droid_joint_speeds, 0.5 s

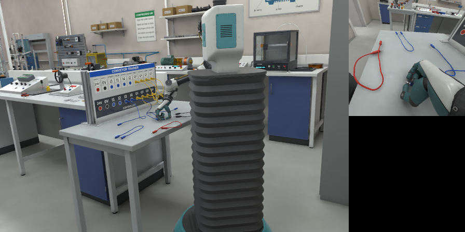R joints -22 46 97 90 -49 -32, 277 -319 780, -18 45 -88, 92 39 1, 7, tips 18 31 106, 18 63 108, 6 43 74, -10 40 65, -21 39 60. Torso joints 432. Base. Camera 321 1454 1256, -6 -97 -25, -100 7 -6

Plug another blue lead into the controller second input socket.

[0.09, 0.04, -0.14, 0.10, -0.06, -0.10, 0.93, 0.000, 0.000, 0.000, 0.000, 0.000, 0.000, 0.000, 0.000, 0.000, 0.000, 0.000, 0.000, 0.000, 0.000, 0.000, 0.000, 0.000, 0.000, 0.000]
